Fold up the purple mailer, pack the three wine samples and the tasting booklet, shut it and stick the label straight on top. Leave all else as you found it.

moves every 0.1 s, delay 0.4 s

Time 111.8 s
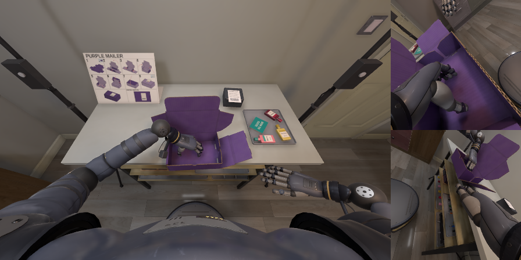C555 R590647278485598508412483544030t555604574i527644597m504653602r482645597l460623585e618582192 L492652320502600496400502499079t515502624i521408626m503407625r488406621l472405607e405611276 E500554

Rt445434521i498483509m500475508l508489510
Rt457461503m500489502r502486506l505494505
Rt481483496r501494502l502497502
Rt491492498l502496503
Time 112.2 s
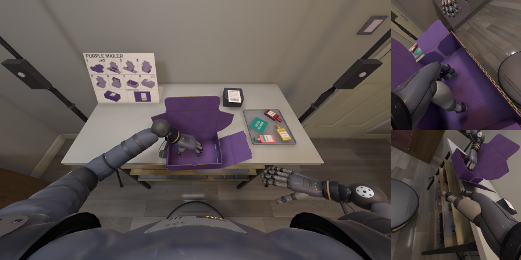C555 R590647278485598508412483544053t576559604i523623616m504632618r484632609l463620590e618582192 L492652320502600496400502499078t515501624i521409626m503407625r488406621l472405607e405611276 E500554

Rt496496499
hold
hold
R491492521501492503500e506516521
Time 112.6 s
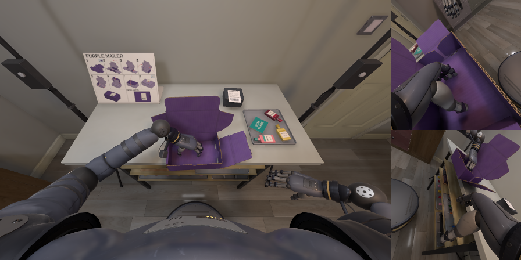C555 R590647278485598508412483544096t519492624i521606624m504607625r488608621l470608600e618582192 L492652320502600496400502499078t515501624i521409626m503407625r488406621l472405607e405611276 E500554

R483485541502485506500e517521546
R482484552502484506500
R484487551501487505500
R484491549501492504500 Lt500493501m501501501
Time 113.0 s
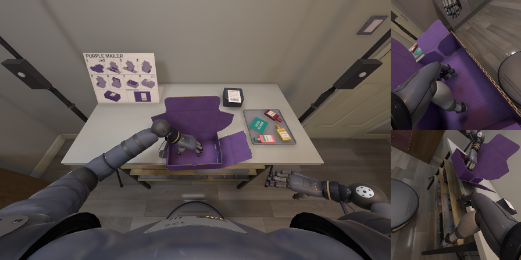C555 R590647278485598508412483544096t515488623i521606624m504607625r488607621l472605602e618582192 L492652320502600496400502499078t515501624i521409626m503407625r488406621l472405607e405611276 E500554

R483494544501495504500
R476489530502493507500
R470483516502490511500t500501500i500499500m500499500r500499500l500499500
R468483509502490514500 Lt500492501i500501500
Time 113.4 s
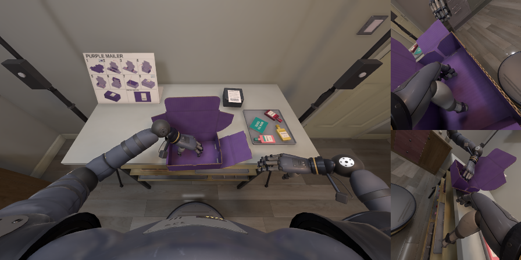C555 R582641296475597506406474524096t515488623i521606624m504607625r488607621l472605602e626588214 L492652319502600496400501499078t515501625i521409626m504407625r488406621l472405607e405611276 E500554

R470486507502491516500 Lm500502501
R473491507501493518500
R475495507501494519500t500505501i500495501m500495500r500496500l500498502
R474498506501495519500t500505502m500499500r500495500l500496503
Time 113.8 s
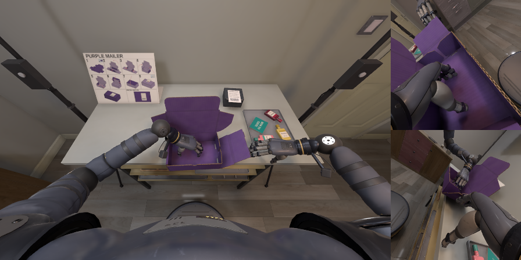C555 R572636309465593505407464513096t515488623i521605624m504606625r488607621l472604602e626593231 L492652320502600496400502499078t515501625i521409626m504407625r488406621l472405607e405611276 E500554

R472498506500496518500t500511503i500492502m500498500
R469499505499497518500t500517503i500490502m500497500l500498501
R467499504499498518500t500521502i500488502m500495501r500495500l500497502e476522508 Lt500493500m501501500
R465501503500498515500t501530499i500484501m500492501
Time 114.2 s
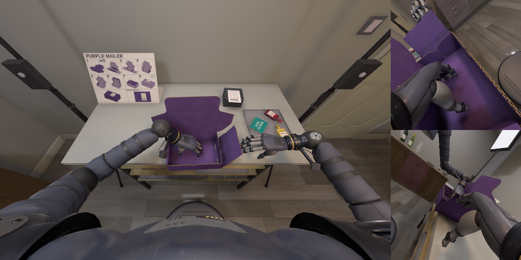C555 R559631311442581501419442502096t515489623i521604624m504604625r488605621l472604602e619603238 L492652320502600496400502499078t515501625i521410626m503407625r488406621l472405607e405611276 E500554

R465503503500499511500t501525497i500487500m500493500r500494500l500497502 Lm501501501
R466506502t501521496i500488499m500493500r500495500l500497501 Lt500494501i500499500
R469508500500500500500t499484498i500502498m499489499r500488500l501490503 Lt500495501
R477508500500500495500t499473500i500511499m499495500r500496500l500497501 Lt500496501i500498500
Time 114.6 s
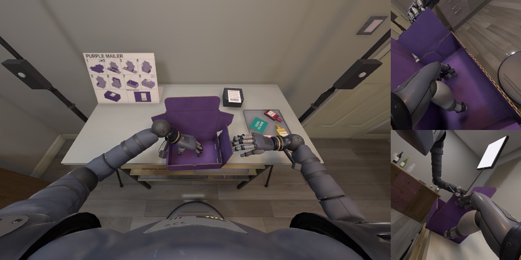C555 R545629313422562497438422498073t516507627i521592627m505599625r488600621l472599605e609613241 L492652320502600496400502499078t515501624i521410626m503407625r488406621l472405607e405611276 E500554

R484508501500500492500t499474500 Lm500500501
R489507502500500490500i500511500m500503500
R491507501500500490500t500501500i500498500m500498500r500495500l499499500 Lt500496501
R493508502500500489500t500509500i500497500
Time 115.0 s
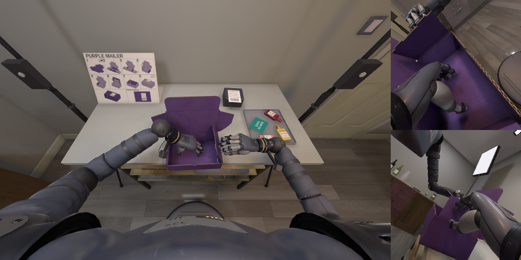C555 R531630313416555497446416497038t516530624i521577626m504590626r488591621l473591609e600620243 L492652320502600496400502499078t515501624i521409626m504407625r488406621l472405607e405611276 E500554

R494509503499499489500t501521499i500490500m500494500 Lt500495501m501500501
R496509504499499489500t502530495i500485499m500491499 Lt500493501i500501500
R497509504499499488500t501519497i500491499m500493499r500497500l499500498e508493511 Lt500491501i500502500m501501501
R496509504498499487500t499514498i500493499m500491499r500493500l499496498e508492513 Lt501489501
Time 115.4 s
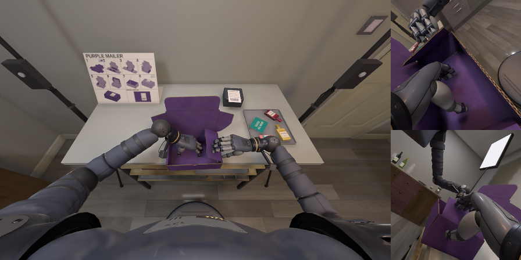C555 R526634313424565497435424497068t515506624i521590626m504587625r488589621l473588610e601619244 L492652320502600496400502499079t515502624i521408626m503407625r488406621l472405607e405611276 E500554

R495509505498499486500t498502500i500499500m500496500r500492500l500494498 Lt501489501
R494510505498498485500t497497501i500501500m500498501 Lt501490501
R494512505498499484500i500501500l500499500 Lt501491501
R496515505498499482500t498500500i500501500 Lt501493501i500499500m501500501
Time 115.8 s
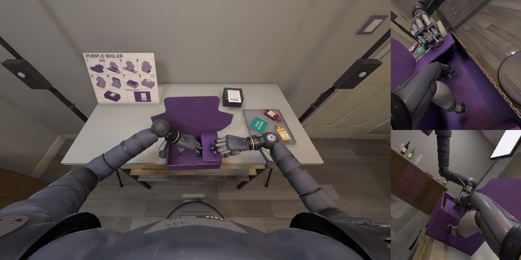C555 R525638313436577495423436497043t517522624i521578625m504581625r488584621l473584611e603616248 L492652320502600496400502499079t515503624i521409626m504409624r488406621l472405607e405611276 E500554

R497514504498499481500 Lt501494501
R498509504499500480500t501506499i500497500m500496500l500497500 Lt501495501i500498500
R498508503499500480500m500496500l500496500 Lm500499501
R498508504499500480500t500504500i500497500m500495500 Lt500494501
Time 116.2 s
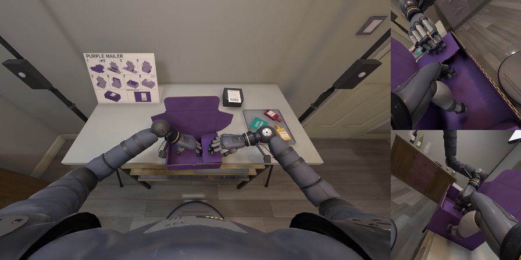C555 R525640315454588492412453496046t516519624i521579625m504580625r488577621l473578609e606613255 L492652320502600496400502499078t514502624i521410626m503408625r488406621l472405607e405611277 E500554

R498509504499500480500t500503500i500497500m500496500r500499500l500497500 Lt501492501i500501500m500500501
R499511505499500480500t499503500m500496500 Lt501490501i500502500
R501511504500500482500t500503500i500497500m500496500l500497500
R502508503500500488500t500503500m500496500
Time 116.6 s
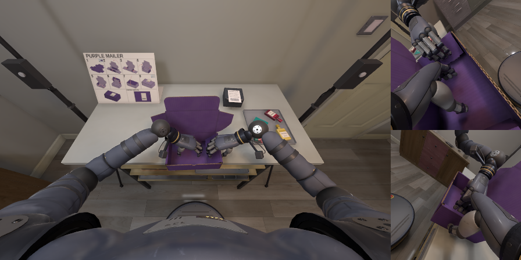C555 R525645315481598491402480496039t516523623i521577625m504577625r488576621l472576609e605611263 L492652320502600496400502499080t514503624i521408626m504408624r488406621l472405607e405611276 E500554

R502505502500500494500t500503500i500497500m500496500l500498500 Lt501492501
R503503502t500503500i500497500m500496500r500499500l500498500 Lt501493501i500499500m501500501
R503502502500500500500t500503499m500496499l500497500 Lt501494501
R504502502500500502500 Lt501495501i500498500
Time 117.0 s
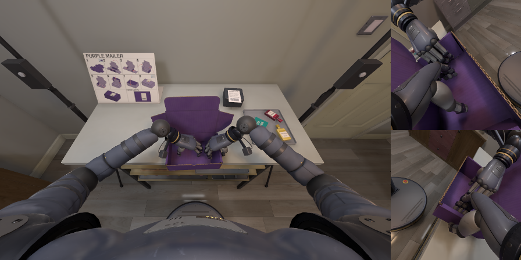C555 R526649316509599490400509496033t515526624i521574625m504574625r488576621l472573609e601609272 L492652320502600496400502499079t514502624i521410626m503408624r488406621l472405607e406611276 E500554

R505502502500500505500
R506501502499500508500
R506501502499500509500 Lt501493501i500501500
R506501502499500510500i500497499r500499500 Lt501491501i500502500
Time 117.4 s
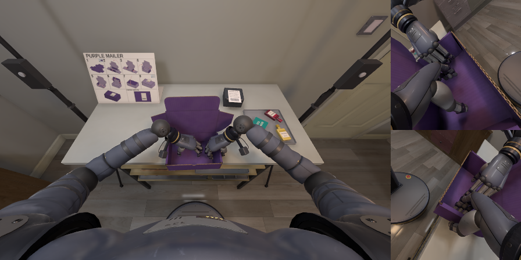C555 R526649317514599490401514496028t516529623i521573625m504573626r488575621l472570609e601609273 L492652320502600496400502499079t514502624i521409626m503408624r488406621l472405607e406611276 E500554

R505501502500501510500t500502500i500496499 Lt500490501m500501501
R505501502500501511500t500503500i500495499m500494499 Lt500491501
R505500502499500511500t500504499i500495499m500494499r500499500 Lt500493501
R506501502499500511500t500505499i499494499m500493499 Lt500494501
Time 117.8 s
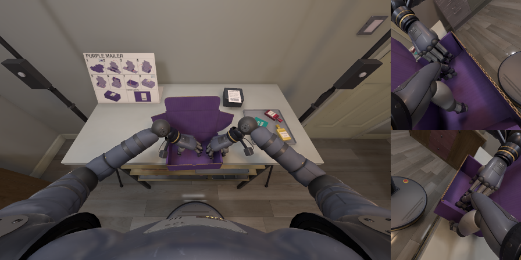C555 R527650316504599490400504495028t516531623i521573626m504573626r488575621l472569609e603609270 L492652320502600496400502499079t515502624i521408626m504407624r488406621l472405607e406611276 E500554

R506501502500500510500t500506498i499493499m500493498r500499500 Lt501495501i500499500m501502501
R505500502500501506500i500492499m500492498r500498500l501498500
R503500502t501507498i500491498
Rt501507498i500491498m500491497 Lt500493500i500501500
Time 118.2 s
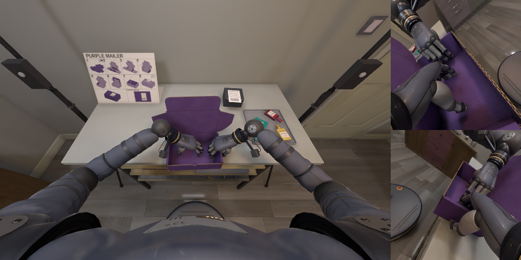C555 R528650316489599489401488495025t516532623i521572625m504573626r488574621l472570609e605610265 L492651320501600496400501499077t515500624i521410626m503406625r488406621l472405607e406611276 E500554

Rt501509498i500491498r500498500 Lt500491500i500503500m500504500
Rt501510497r500498500l500498500 Lt500490500
R500500502500500498500t500505498i500496499m500496499r500499500l500499500 Lt500492501i500501500m500504501
R497500502500500491500t500499500i500501500m500501500r500501500l500501500 Lt501494501i500498500m501503501
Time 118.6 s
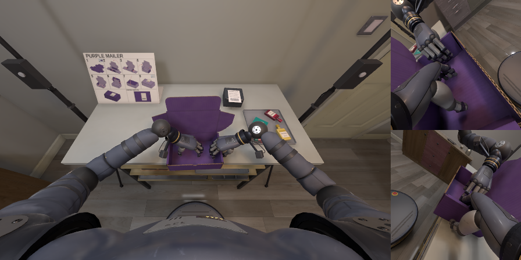C555 R528650316480597489402480496022t516534622i521571625m504571626r488572621l472570609e606610262 L492651320501600496400501499077t515500625i521409626m504405625r488406621l472405607e406611277 E500554

R494500502500500486500t500498500i500503500m500503500r500503500l500502500 Lt501496501
R492500502501500484500t500497500i500503500m500504500l500503500 Lt500496501i500498500
R491501501501500484500t500499500r500501500 Lt500497501i500498500
R492501501501500485500i500501500r500499500
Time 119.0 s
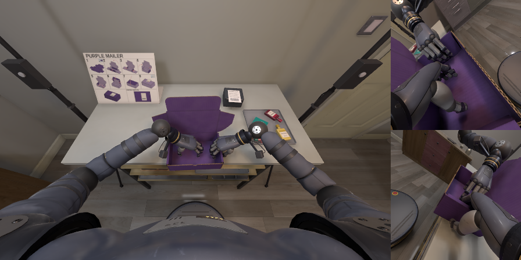C555 R528650316482598489402481496018t516535622i521569625m503569625r488570621l472569609e606610263 L492652320501600496400501499076t515499624i521411626m503405624r488406621l472405607e406611277 E500554

R494500501500500488500t500508499i499496500m501496499r500495500l500498500
R497500501500500493500t502524492i499488498m501492498 Lt500492501i500502500
R499500502t504537484i499481495m501489497 Lt500489500i500504500m500503500
R500499501500500501500m500492498 Lt501488500
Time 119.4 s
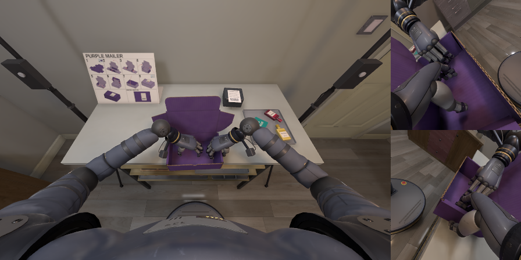C555 R527650316504599490400504496028t516529623i521572625m503573625r488573621l472571609e603609270 L492651320501600496400501499078t515500625i521409626m504406625r488406621l472405607e405611276 E500554

R500499501t503533484i500484495m500492498r500494498l500498500
R498498501500500503500t503529486i500485495m500493498r500495499l500497500 Lt501490501i500499500
R498498502499500505500i500486496m500493499l500496500 Lt501493501i500497500m500499501
R499498502499500507500i499485495m500493498r500498500l500496500 Lt501495501
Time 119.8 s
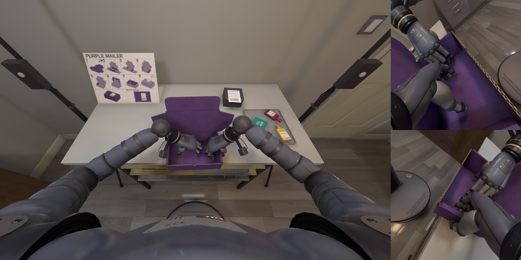C555 R526650316516598491401516496020t516533623i521567624m504569624r488569622l472570609e600609274 L492652320501600496400501499078t515501624i521410626m504407624r488406621l472405607e405611276 E500554

R500498502500500509500t502524488i499484495m500492498r500498500l500496500 Li500497500m500497501
R501498501500500510500t502526487i499483494m500491497r500497500 Lt501496501
R502498502499500510500l500498500
R502499502499500510500t503526486i499482493m501490496r500497499l500498500 Lt501496501i500499500
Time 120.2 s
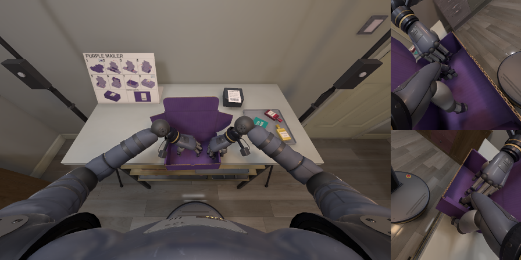C555 R527650316513599490401513496005t517543621i521562623m504563623r488564620l472567609e602609272 L492652320501600496400501499075t514501624i521411626m504411624r488406621l472405607e405611276 E500554

R502499502500500509500t503526486i499481493m501489496r500496499l500497500 Lm500495501
R503498502500500509500 Lt501497500
R503498502500500509500t502526486i499480492m500489495l501496499
R503499502500500509500
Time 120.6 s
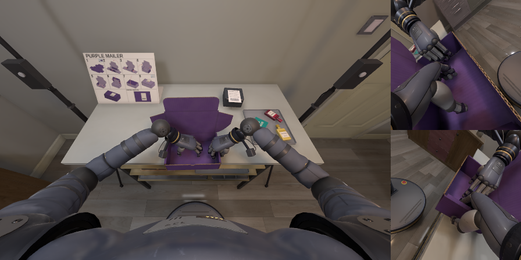C555 R528650316500599489400500496004t517544621i521562624m504562624r488563621l472563609e604609268 L492652320501600496400501499076t514502624i521409626m504412624r488406621l472405607e405611276 E500554

R503498502499501508500 Li500499500
R503498502
R502499503500502503500
hold
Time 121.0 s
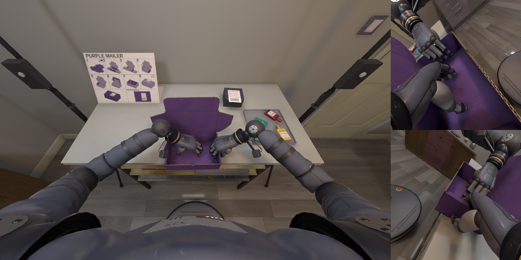C555 R528650316487599489401487495003t517544621i522562625m504562625r488562621l472562610e606610264 L492652319501600496400501499076t514501624i521408626m504411624r488406621l472405607e406611276 E500554

hold
R501496502492500502500t500516493i499490496m500495497l500499500
R500493502484498503500t500501500i500499500m500499500r500499500l500499500
R498492502480497503500t500499500i500501500m500501500r500502500l500502500
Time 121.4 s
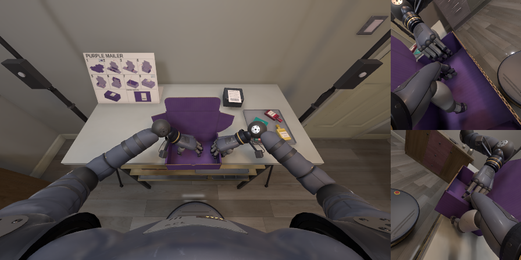C555 R528650316482598489402481494003t517543622i522561625m504560624r488561621l472562609e606610263 L492652320501600496400501500076t514499624i521407626m504409624r488406621l472405607e406611276 E500554

R498492501481496502500t501500499i500502500m500503500r500503500l500503500 Lm500498501
R498495500484496502500t501501499m500502500r500502500
R497498500487497501500r500499500
Ri500499500m500499500r500499500
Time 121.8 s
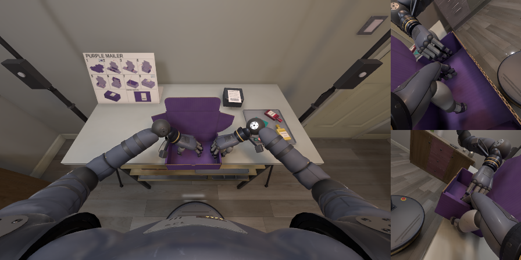C555 R528649316481595474402479494006t516540623i522561625m504560624r488560621l473561609e604610267 L492652319501600496400501500076t514499624i521407626m504409624r488406621l472405607e406611276 E500554

R498502501t501504499i500498500
R499502501499500500500t502505498
Rt499496501i500496500m500497501r500497501l500495500
hold
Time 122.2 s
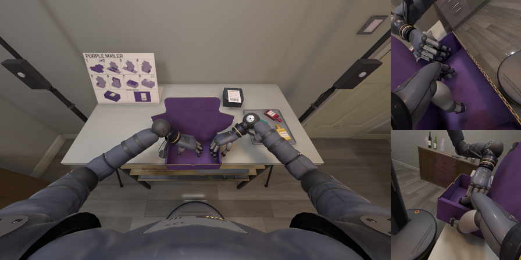C555 R527646315482587454403476493011t516537623i521563625m504563624r488562621l473564609e598610274 L492652320501600496400501500076t514500624i521407626m504409624r488406621l472405607e405611276 E500554

Rt498496501i499496500m500496500r500496501l500495500
Ri499501500m500495500r500495500l500495500
R500502501m500495500r500495500l500495500
Ri500502500m500496500r500494500l500495500
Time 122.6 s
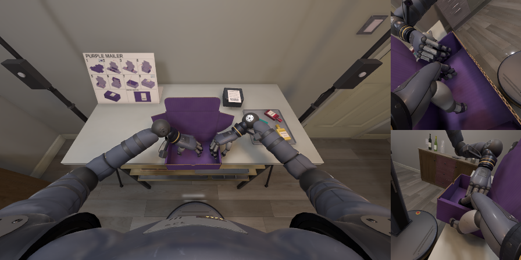C555 R527646315481586453403476493010t516535623i522560625m504560625r488560621l473562609e598610275 L492652320501600496400501499076t514500624i521407626m504409624r488406621l472405607e405611276 E500554

Rt501506499i500497499m500499499r500497500l500499500
Rt502520493i500488496m501495497
Rt504532485i499482493m501492495r500497498
Rt505534482i499482492m501490495r501496498
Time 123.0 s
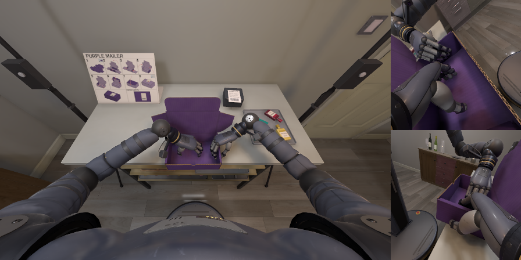C555 R527647315482586453403476493010t515533624i521560625m504556626r488555622l473555609e598610275 L492652320501600496400501500076t514499624i521407626m504409624r488406621l472405607e405611277 E500554

Rt504533483i499482492m500490495r501493497l500499500
Rm500489495
hold
Rm501490495
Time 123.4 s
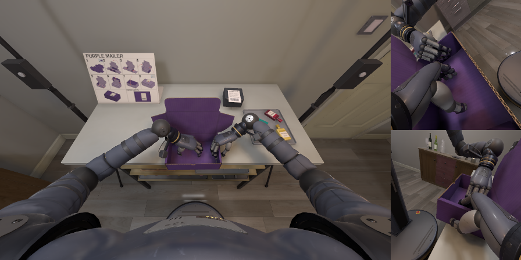C555 R527647315482587453403476493003t516538623i520557624m505555625r488553622l473555609e598610275 L492652320501600496400501500076t514500624i521407626m504409624r488406621l472405607e405611277 E500554

hold
R500502501499500500500
R500504501497500500500
R500507500496500500500
R501510500496500500500
R501512499494499499500
R502515499493500499500
R502516498493500499500
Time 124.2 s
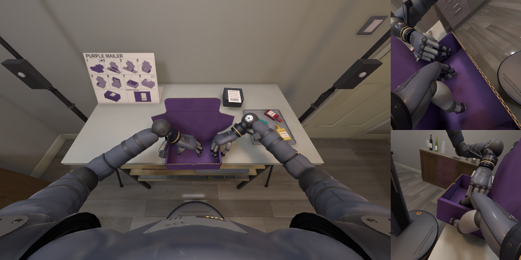C555 R527647315482586452403475493003t515537623i520557624m504554625r487552622l473554609e597610275 L492652320501600496400501499076t514499624i521407626m504409624r488406621l472405607e405611277 E500554

hold
R501516498492501498500t502517494i500490497m500495498r500497499
R501518498t500499500i500499500m500499500r500499500
R501519497t500498500i500501500m500501500r500502500l500502500
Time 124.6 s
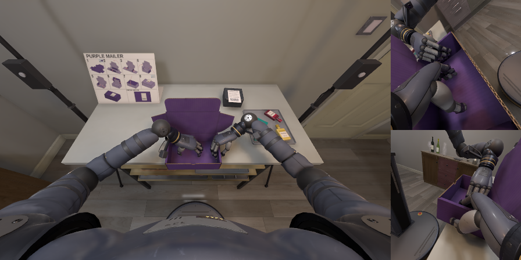C555 R527647316482585451404474491003t516538623i520557624m504555625r487552622l472554609e596610277 L492652320501600496400501499076t513499624i521407626m503409624r488406621l472405607e406611277 E500554

R500521497491501498500t499497500i500503500m500503500r500503500l500503500
R501521497t499498500i500504500m500504500r500505500l500505500
Ri500503500
Ri500499500r500502500
hold
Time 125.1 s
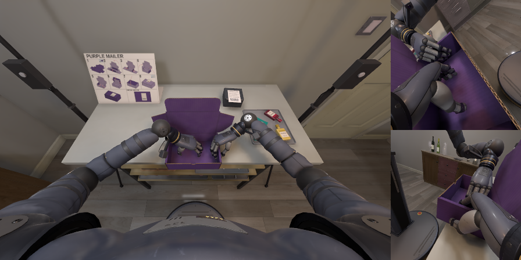C555 R527648316482586452404474491006t517536623i520558625m504555625r487552622l472554609e596611277 L492652320501600497400501499076t513499624i521407626m503409624r488406621l472405607e406611277 E500554

Rt499500499
R502515494491502496500i500500499m500501500 L497507500
R502508491497505493500t499500499 L497498500
R501501488502506492500t499496502i501497501m500495500r500494500l502495500 L496493503500500499500
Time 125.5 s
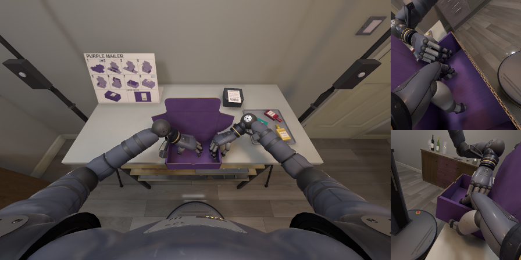C555 R527648316481587454404474490012t517533623i520561625m504559625r487557622l471559609e596611277 L492652320501600496400501499076t513499624i521407626m503409624r488406621l472405607e406611277 E500554

R500495487507507492500i501499501m500495500 L495492507504499499500
R499491490510506494500i501500501m500495500l501495500 L495494507506499500500t500501500
R499493493511504495500i501504500m500495500 L494498508506500500500
R499497495510502496500t500507499i500497500m500499500 L493501511507500500500
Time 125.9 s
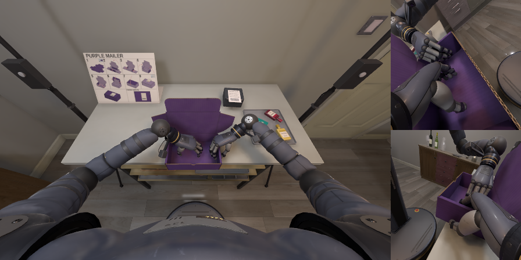C555 R527648314484589457403479493012t516533622i520560624m504560625r487557622l471559609e599610273 L492651319501600495400501500076t514498624i521407626m504407625r488406621l472405607e405611276 E500554

R499500496509501496500t502521494i500488497m501496498 L493502512507500500500
R499500497506500497500t504534486i499481493m501493496 L494501511506500500500
R500500500503500499500t504535482i499482491m501489494r502493497 L495501510506500500500
R500500506t504533483r502491496 L496501513
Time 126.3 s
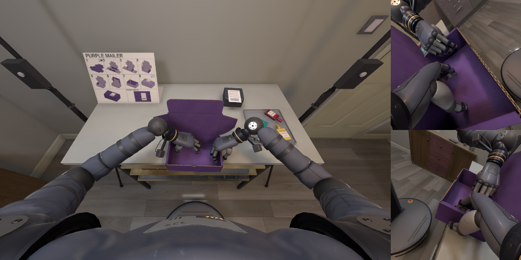C555 R527646310490596473401489498013t515529625i521560625m504554625r487552622l472553609e606609267 L489649322502600502400502499077t515499624i521407626m504407625r488406621l472405607e403610276 E500554

R500501514t503533483i498481491m501487493l500498500 L498501518502500500500
R500501523r501493496 L500501524
R501501530 L502501530
R501500534 L502500534
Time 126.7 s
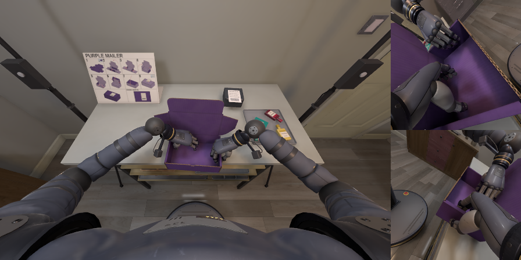C555 R527646310493598482400493498003t516536623i521555625m504554625r487552622l472553609e608608265 L487649327502599512400502499077t515499624i521407626m504407625r488406621l472405607e401609275 E500554

R502500536501501499500 L502500536
R502500536t501534483r500496498 L501500536
R501500535 L501500535
R501500530 L501500531
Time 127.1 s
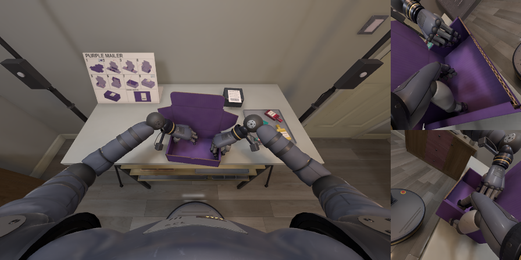C555 R527646318493598482400493498003t518535623i523555625m508553625r488550621l472551609e604608270 L486649337502599514400502499077t515499624i521407626m504407625r488406621l472405607e405608279 E500554

R501500522 L501500522
R501500515 L501500515
R500499511 L501500511
R500500507 L500500507
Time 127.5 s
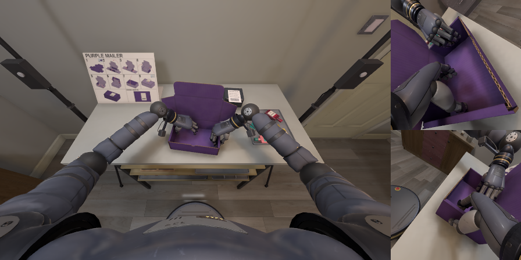C555 R528646334494598482400493499003t518535624i523555625m508552625r487550621l472551609e597606280 L487649353502599513400502499077t515499624i521407626m504407625r488406621l472405607e413605288 E500554

hold
R500500501
hold
Rt500534483i497480491r501495498
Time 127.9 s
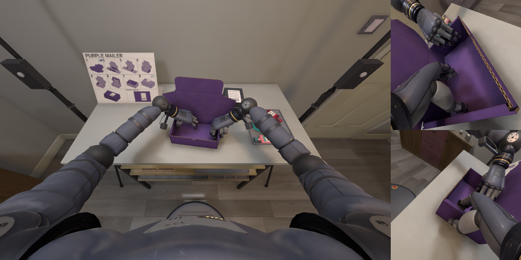C555 R528646341494598482400493499003t518535624i523555625m508552625r487550621l472551609e593605285 L487649360502599513400502499077t515499624i521407626m504407625r488406621l472405607e417603293 E500554

L500500500
hold
R500500499
L499500500
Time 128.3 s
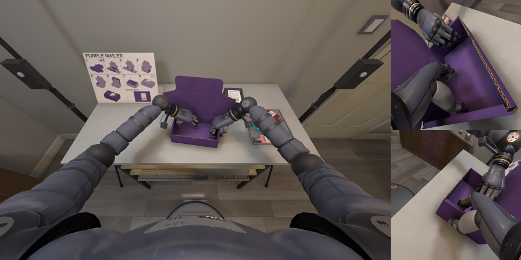C555 R528646342494598483400493499003t518535624i523555625m508552625r487550621l472551609e593605286 L487649361502599514400502499077t515499624i521407626m504407625r488406621l472405607e418603293 E500554

R500500499
hold
Lt500501500
B501500500
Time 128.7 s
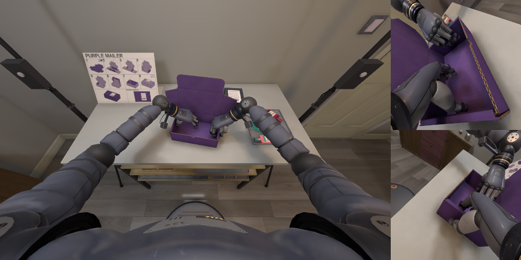C555 R528646342494598483400493499003t518535624i518554625m507552625r487548621l472551609e593605286 L487649361502599514400502499077t515499624i521407626m504407625r488406621l472405607e418603293 E500554

Rt500534483i501480490m498487493r501496498 Lt500502500 B509500500
B523500500
B534500500
Rt499534483m499488493 Lt499502500 B533500500
B522500500
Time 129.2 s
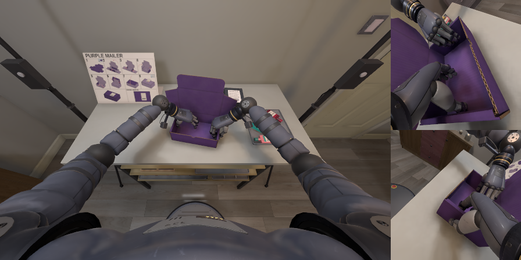C555 R528646342494598483400493499003t518536623i518554625m507552625r487548621l472551609e593605286 L487649361502599514400502499077t515499624i521407626m504407625r488406621l472405607e418603293 E500554

Ri498481490m500489494
Rm502491495
hold
hold
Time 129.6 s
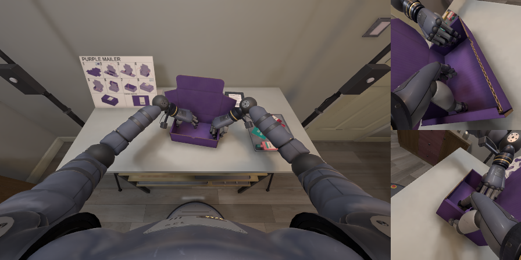C555 R528646342494598482400493499003t518535624i521554625m505552625r488549621l472551609e593605284 L487650361502599513400502499078t515500624i521407626m504407625r488406621l472405607e418603292 E500554

Rt498533483i498480490m500489494
hold
hold
L500498497t499500500
